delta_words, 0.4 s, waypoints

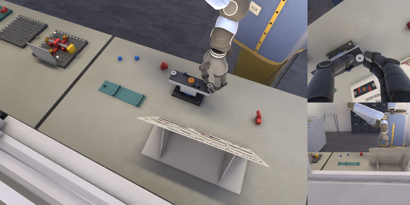R 201 771 564, 0 100 -1, 51 -1 -86, 25, tips 0 -25 177, 15 23 178, -15 23 178. Base. Camera 1746, -5 85 52, 100 6 0

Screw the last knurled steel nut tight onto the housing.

R left 2 down 4 near 2 ccw 32 tipleft 1 close 1t500500500i500500500m500499500 B500500500
